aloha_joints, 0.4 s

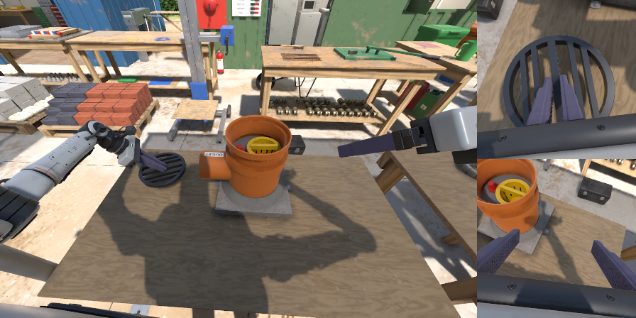R joints 57 59 -25 133 -106 97 37, 460 -230 374, 60 22 -77, 35 -94 0, 128. L joints 49 46 -39 47 -90 75 -77, 588 400 69, 27 -48 -84, -88 -48 0, 13. Torso joints 399. Base. Camera 150 11 611, 70 10 -71, 14 -99 0
[0.852, 0.797, -0.674, 0.813, -1.577, 1.305, -1.349, 0.10, 0.998, 1.021, -0.438, 2.317, -1.852, 1.700, 0.643, 1.00, 0.399, 0.000, 0.000, 0.000]

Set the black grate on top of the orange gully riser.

[0.851, 0.798, -0.673, 0.815, -1.576, 1.304, -1.350, 0.00, 0.924, 1.115, -0.364, 2.360, -1.791, 1.656, 0.628, 1.00, 0.400, 0.000, 0.000, 0.000]
